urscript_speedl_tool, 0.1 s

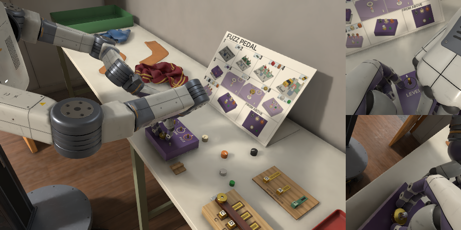R -26 571 661, 0 100 1, -74 -1 68, 26, tips 15 26 124, 23 67 125, 6 68 125, -10 40 66, -21 39 59. L -32 566 734, 22 91 -36, -86 0 -51, 36, tips 15 -12 124, 15 -81 126, 6 -44 74, -10 -40 66, -22 -39 60. Base. Camera 627, 1 60 80, 100 -1 0

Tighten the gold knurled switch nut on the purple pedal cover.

speedl(in_tool([0.000, 0.000, 0.000, -0.03, -0.04, -1.64]), a=5) # right
rq_move(184) # right
set_thumb([0.000, 0.000, 0.000]) # right
set_index([0.000, 0.000, 0.000]) # right
set_middle([0.000, 0.000, 0.000]) # right
set_ring([0.000, 0.000, 0.000]) # right
set_little([0.000, 0.000, 0.000]) # right
speedl(in_tool([0.000, 0.000, 0.000, 0.00, 0.00, 0.00]), a=5) # left
rq_move(160) # left
set_thumb([0.000, 0.000, 0.000]) # left
set_index([0.000, 0.000, 0.000]) # left
set_middle([0.000, 0.000, 0.000]) # left
set_ring([0.000, 0.000, 0.000]) # left
set_little([0.000, 0.000, 0.000]) # left
set_base([0.000, 0.000, 0.00])
